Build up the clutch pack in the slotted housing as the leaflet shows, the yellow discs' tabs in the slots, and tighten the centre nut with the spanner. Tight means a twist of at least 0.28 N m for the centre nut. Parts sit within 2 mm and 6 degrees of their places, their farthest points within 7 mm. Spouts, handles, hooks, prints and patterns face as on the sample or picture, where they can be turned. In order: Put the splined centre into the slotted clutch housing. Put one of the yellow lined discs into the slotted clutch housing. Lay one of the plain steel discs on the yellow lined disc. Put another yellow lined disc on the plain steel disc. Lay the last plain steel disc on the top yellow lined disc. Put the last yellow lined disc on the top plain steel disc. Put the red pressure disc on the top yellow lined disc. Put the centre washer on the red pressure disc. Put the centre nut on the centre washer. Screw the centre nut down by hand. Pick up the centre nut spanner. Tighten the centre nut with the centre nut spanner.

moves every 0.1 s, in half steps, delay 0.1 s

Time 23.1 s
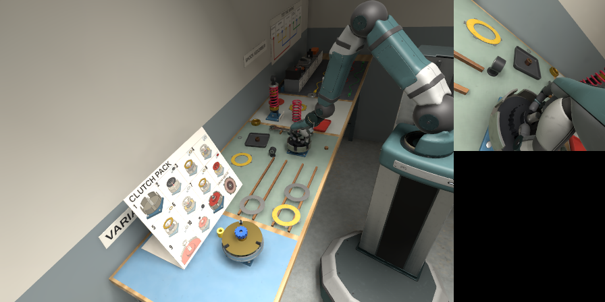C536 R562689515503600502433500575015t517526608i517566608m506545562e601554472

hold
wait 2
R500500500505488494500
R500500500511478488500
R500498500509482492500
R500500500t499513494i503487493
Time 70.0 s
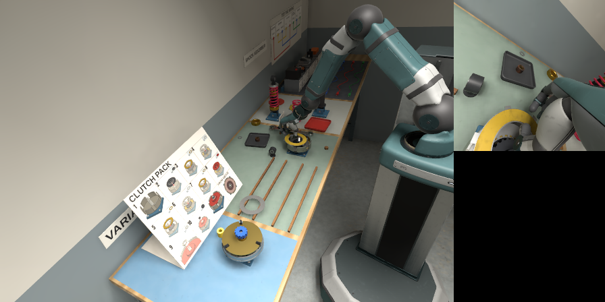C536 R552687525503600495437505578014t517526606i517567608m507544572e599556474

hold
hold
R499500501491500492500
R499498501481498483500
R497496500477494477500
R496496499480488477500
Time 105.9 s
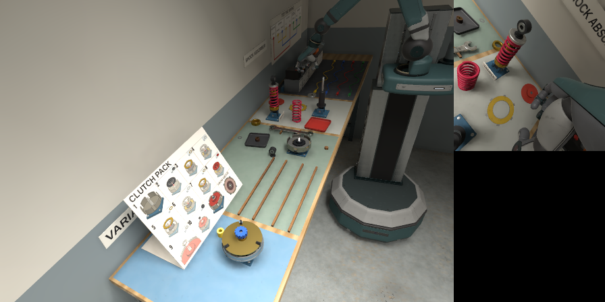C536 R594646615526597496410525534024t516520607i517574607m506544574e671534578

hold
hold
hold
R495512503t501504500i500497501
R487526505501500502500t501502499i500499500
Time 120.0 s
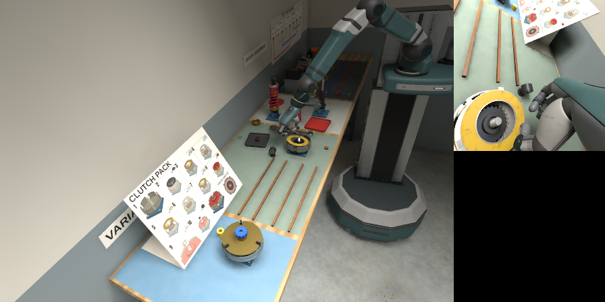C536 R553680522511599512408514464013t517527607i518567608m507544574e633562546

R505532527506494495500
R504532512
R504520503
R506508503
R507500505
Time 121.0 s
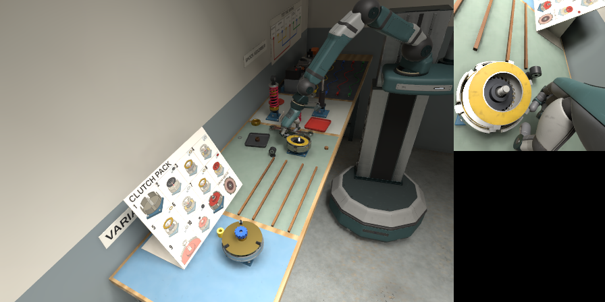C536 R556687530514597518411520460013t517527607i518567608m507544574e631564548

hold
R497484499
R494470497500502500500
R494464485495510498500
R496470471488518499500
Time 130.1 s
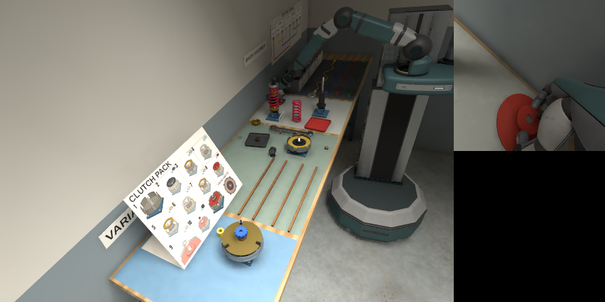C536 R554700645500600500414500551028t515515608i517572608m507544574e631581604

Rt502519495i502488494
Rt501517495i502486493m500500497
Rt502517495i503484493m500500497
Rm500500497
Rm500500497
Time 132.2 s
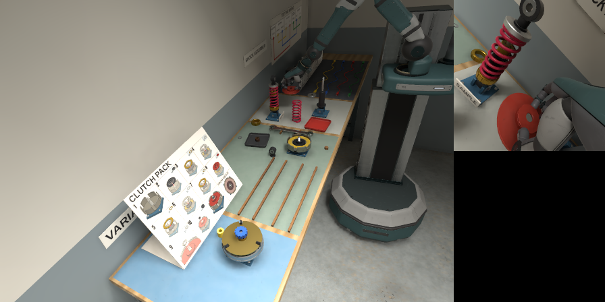C536 R573668615499600501408499540024t516520607i517573608m507544563e651546585

R544422425499488498500
R543424423499488498500
R542428421499486498500
R541444411499484498500
R540466400499480498500
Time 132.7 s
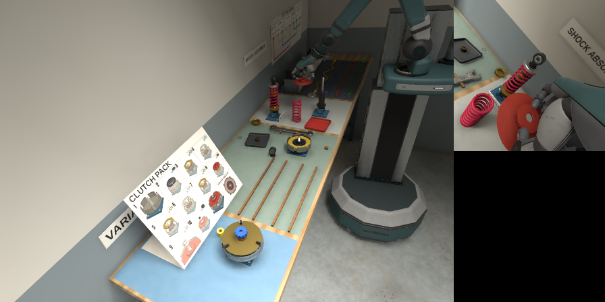C536 R585649596499600501405499530024t516520607i517573608m507544563e672533572

R529498392499476498500
R515524391499474498500
R497544391499474498500
R483552391499474498500
R469552394499474498500
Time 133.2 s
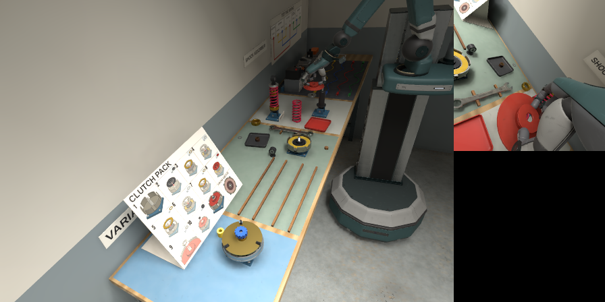C536 R591649570500600501400500509024t516520607i517573608m507544563e678531565

R459550397498476501500
R451548399498478501500
R447546399498478501500
R442542402500480500500
R440540403500482500500
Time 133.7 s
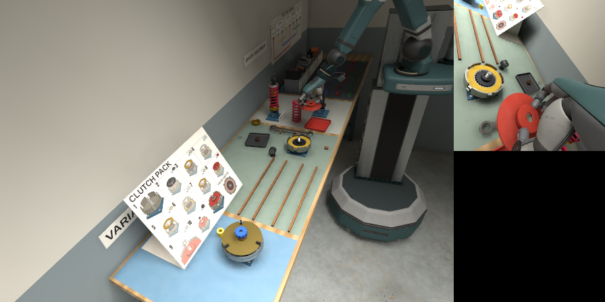C536 R581662546501600501401501488024t516520607i517573608m507544563e660538559

R440538403498484501500
R441538405498484501500
R448538414498486501500
R457536428498488501500
R471536450
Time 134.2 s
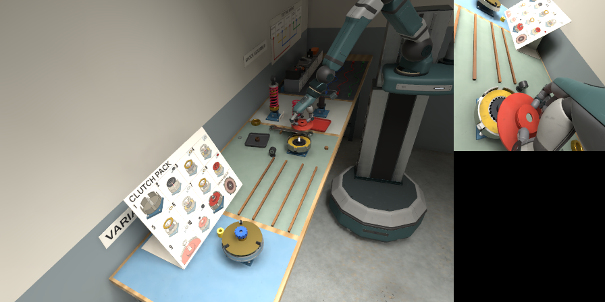C536 R566672523501600501404501473024t516520607i517573608m507544563e644550548

R484532470498496501500
R495520487
hold
hold
hold
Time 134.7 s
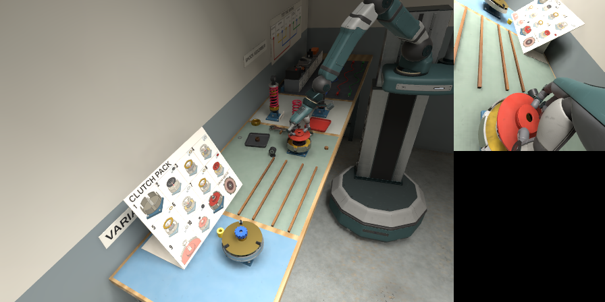C536 R562679515501600500405501470024t516520607i517573608m507544563e639556544

hold
R500504500
R500508500499502498500
R499510498
R499510498
R500510500
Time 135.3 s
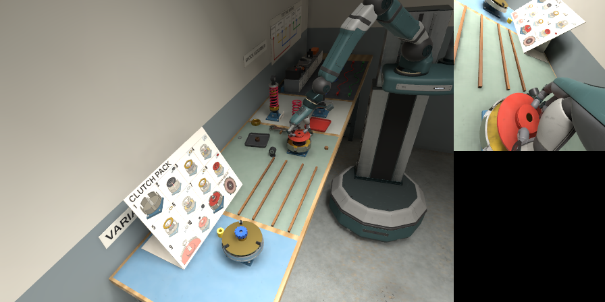C536 R562680515502600500404501471024t516520607i517573608m507544563e638557544

R500508500
R500508500
R500510500
R500510500
R500510500
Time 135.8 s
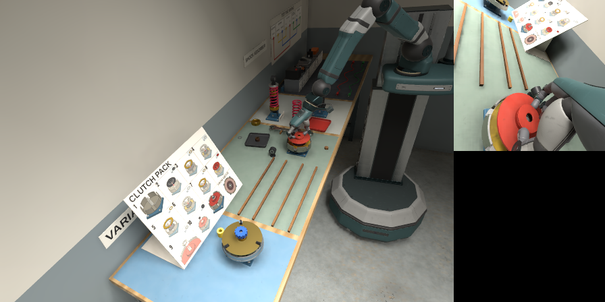C536 R562683515502600500404501471024t516520607i517573608m507544563e637559543

R500510500
R500508500
R500508500
R500510500
R500510500
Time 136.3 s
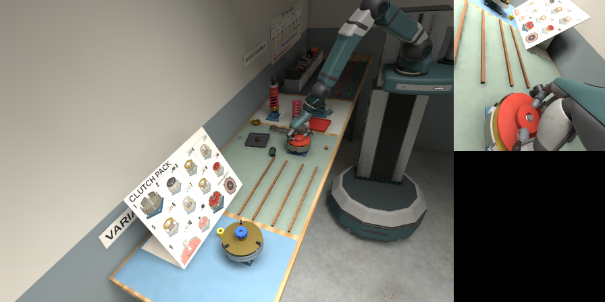C536 R561686515502600500404501471024t516520607i517573608m507544563e635560543

R500510500
R500510500
R500510500
Rt500517494i503483493m500501499
hold
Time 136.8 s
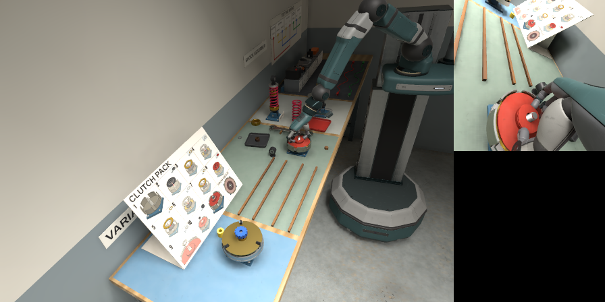C536 R561688515502600500404501471024t516520607i517573607m507544563e634562542

hold
Rt500509497i501491497
R500502500t501500500i499500500m500499501
Rt500498500i499502500
Rt499496500i499504500
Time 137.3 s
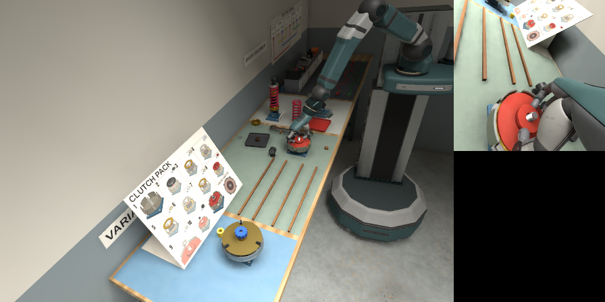C536 R561688515501600500404501471024t516520607i517573608m507545563e634562542

Rt497494501i499505500m500500503
Rt498495501i499505500m500500506
Rt500498500m500500506
Rt501500500m500500506
Rt502501500i500500501m500500505
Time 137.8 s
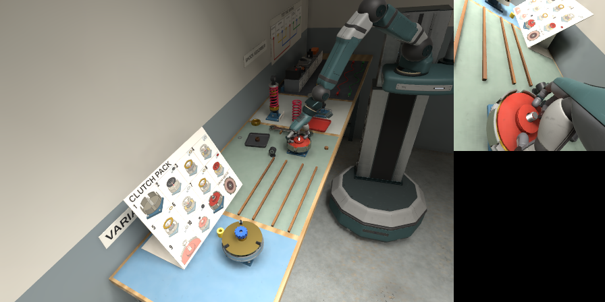C536 R561688515502600500404501471033t514514608i516579608m507544568e634562542

Rm500500504
R501492502t501501500i500499501
R501476502m499500502
R506458511500502500500
R517448527500506500500
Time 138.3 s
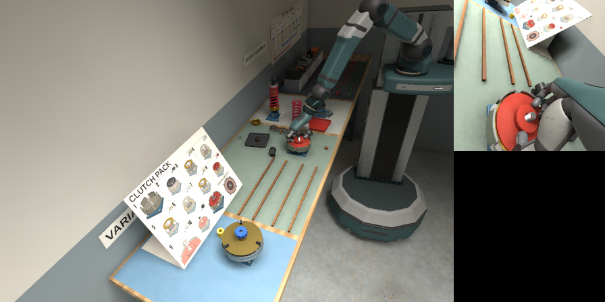C536 R561686515502600500404501471031t516515608i516579609m506544574e635561543

R531442549500508500500
R543442568500512500500
R550442578500514500500
R551444584499516498500
R552444586501516497500
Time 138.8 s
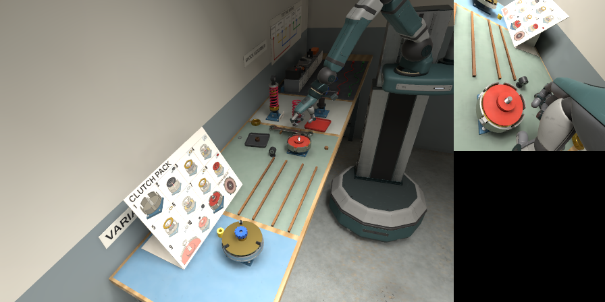C536 R570672529501600499402501479031t516515608i516579609m506544575e647547551

R552444586502516499500
R552444586502516499500
R551446588502518499500
R548450583501520497500
R544454574499518498500
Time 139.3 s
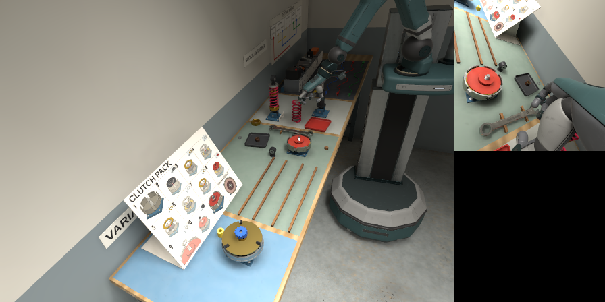C536 R584657550501600499400501494031t516515608i516579609m506544575e665535561

R534462561502514499500
R525472548502510499500
R517484532502508499500
hold
hold
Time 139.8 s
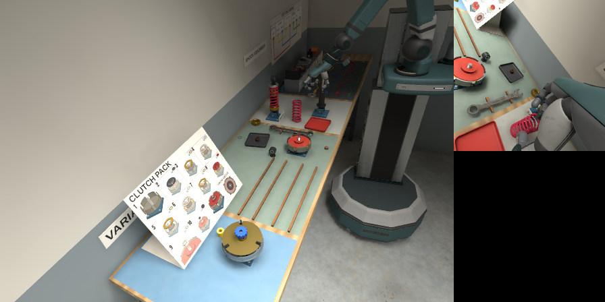C536 R592649563501600499400501505031t516515608i516579609m506544575e679530564

hold
hold
B503500499
R500500500500500500500 B507500498
B513500497
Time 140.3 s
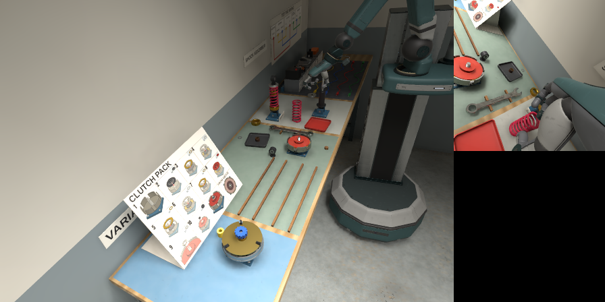C536 R592649564501600499400501506031t516515608i516579609m506544575e679530564

R499500498 B518500496
B523500494
B528500492
B534500491
B539500490
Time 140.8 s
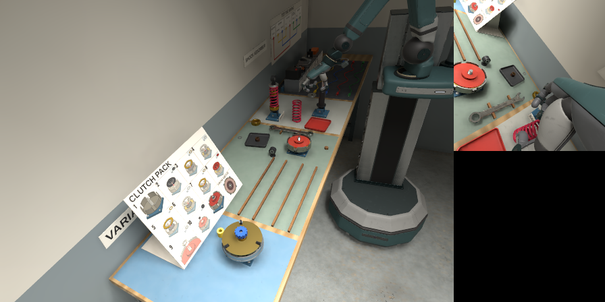C536 R588648557501600499400501508031t516515608i516579609m506544575e676530555

B543500489
B547499488
B551499487
B555499487
B559499487
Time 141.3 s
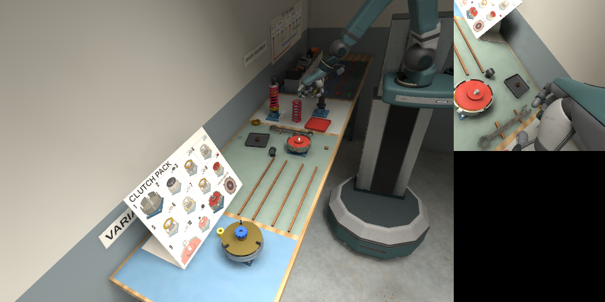C536 R579648540501600499401501512031t516515608i516579609m506544575e666530535

B563499485
B566499484
B568499484
B570499483
B573499482
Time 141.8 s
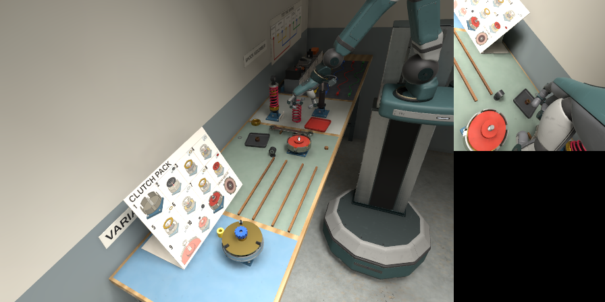C536 R564649516501600499402501517031t516515608i516579609m506544575e650530506

B575499481
B576499481
B577498481
B577498481
B577499482
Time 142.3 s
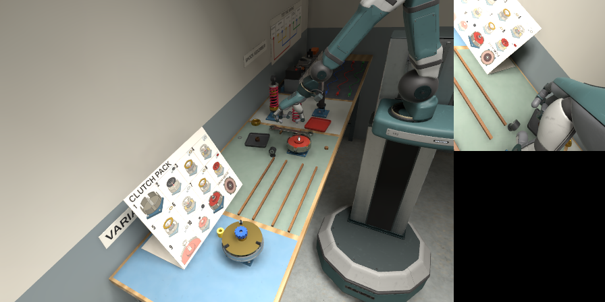C536 R544649490501600499403501524031t516515608i516579609m506544575e630530474

B577499483
B577498481
B576498480
B575499483
B573499484
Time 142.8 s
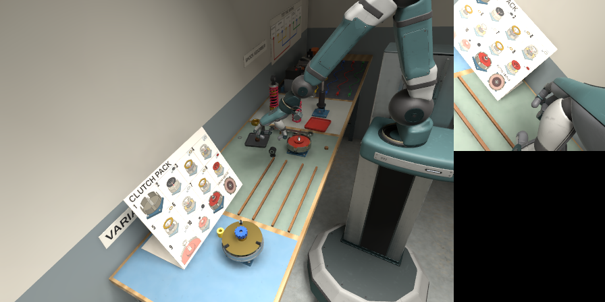C536 R523649465501600498405501531031t516515608i516579609m506544575e607530443

B571499483
B568499482
B566499484
B563499484
B559499486
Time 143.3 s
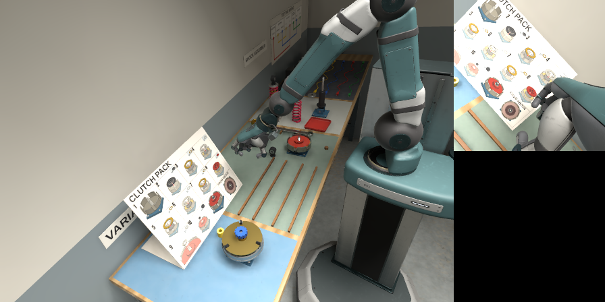C536 R503649444501600498407501536031t516515608i516579609m506544575e584530415

B555499487
B552499488
B548499489
B543499490
B538499491
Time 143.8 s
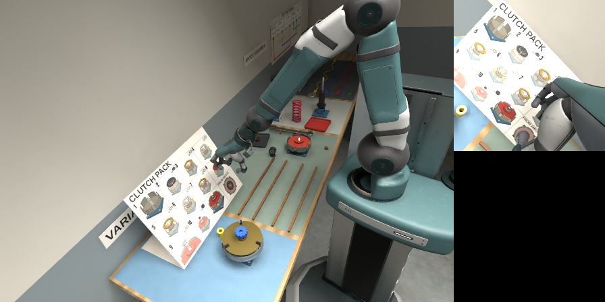C536 R484649426501600498409501541031t516515608i516579609m506544575e565530395

B534499493
B529500494
B524500496
B518500496
B513500496
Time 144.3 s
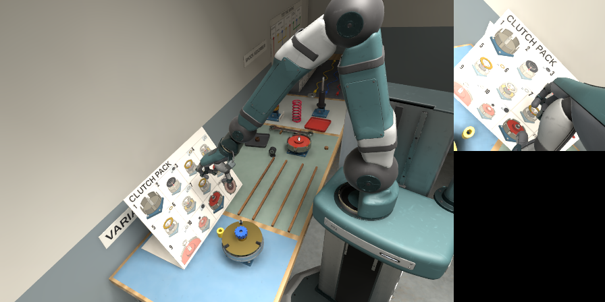C536 R473649417501600498410501544031t516515608i516579609m506544575e554530383

B508500496
B503500496
B500500490
B499500477
B500500463
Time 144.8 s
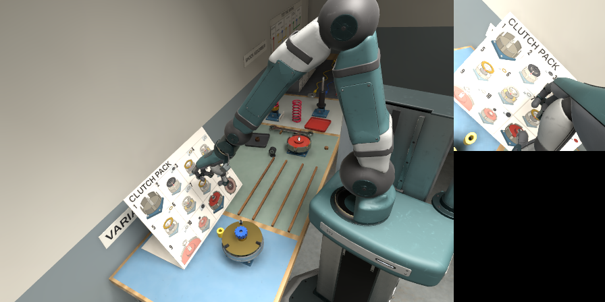C536 R471649415501600498411501545031t516515608i516579609m506544575e551530381

R499500502 B500500450
B500500441
B500500432
R502500501 B500500426
B500500422
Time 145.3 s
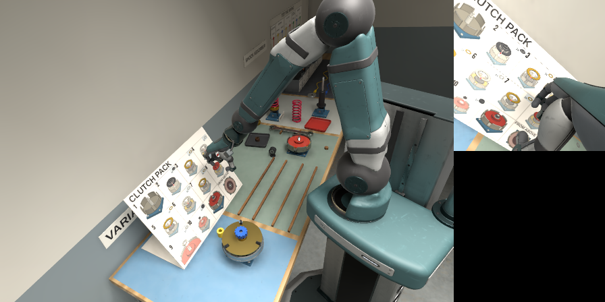C536 R479648435500600498420501561031t516515608i516579609m506544575e551530386

B500500422
B500500424
B500500429
B500500435
B500500445
